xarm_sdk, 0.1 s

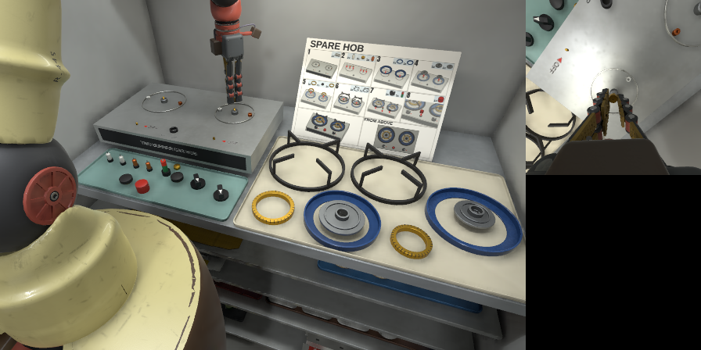R 700 -12 952, -1 1 -100, 76 64 0, 16. Base. Camera -120 -295 1381, 73 17 -66, 22 -98 -1
arm.set_servo_cartesian([700.4, -12.5, 951.6, -179.9, -0.5, 130.1])
arm.set_gripper_position(103)
base.move(0.0, 0.0, 0.0)

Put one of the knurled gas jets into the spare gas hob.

arm.set_servo_cartesian([701.1, -12.6, 948.7, -179.9, -0.5, 130.0])
arm.set_gripper_position(51)
base.move(0.1, 0.0, 0.0)
